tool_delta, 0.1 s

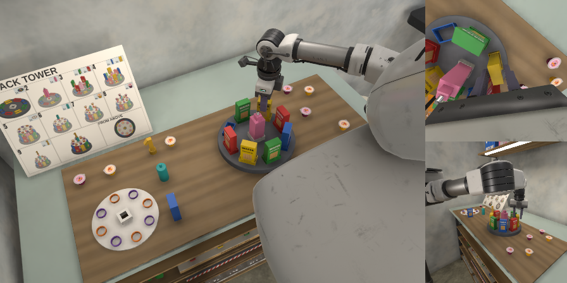R 128 762 751, 0 100 0, 35 0 94, 34. Base. Camera 862, -4 78 62, 100 6 0

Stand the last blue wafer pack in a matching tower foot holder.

R500500493 B500500500
